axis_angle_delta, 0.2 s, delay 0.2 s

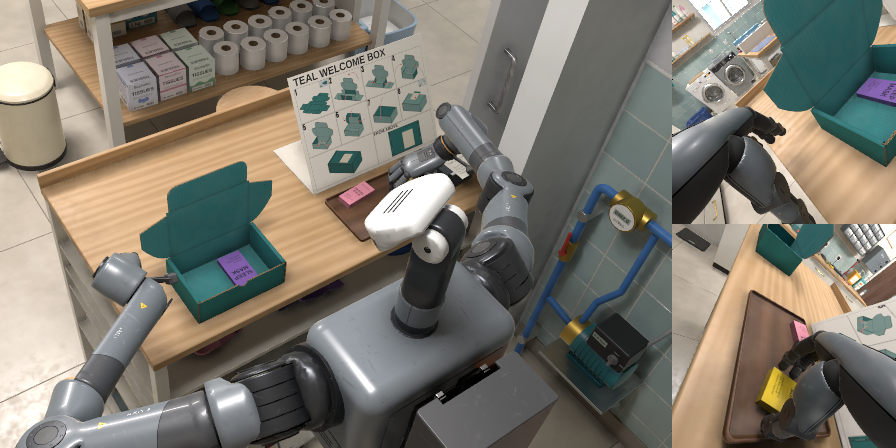R 576 -527 27, 7 -1 -100, 42 91 2, 61, tips 17 8 124, 27 85 124, 6 85 125, -16 85 121. L 558 221 124, 1 -8 -100, -96 28 -3, 96, tips 17 13 122, 29 -106 124, 6 -107 125, -18 -107 121. Base. Camera -357 536 1357, 51 -45 -73, -57 -81 10

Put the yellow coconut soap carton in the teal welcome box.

right position: 0.1 0.0 -0.6; rotation: -0.90 0.18 -0.40 0.1; gripper: 5.9; thumb: 0.0 0.2 0.0; index: 0.0 -0.2 0.0; middle: 0.0 -0.2 0.0; ring: 0.0 -0.2 0.0
left position: 0.0 0.0 0.0; thumb: 0.0 0.0 0.0; index: 0.0 0.0 0.0; middle: 0.0 0.0 0.0; ring: 0.0 0.0 0.0
base: 0.0 0.0 0.0
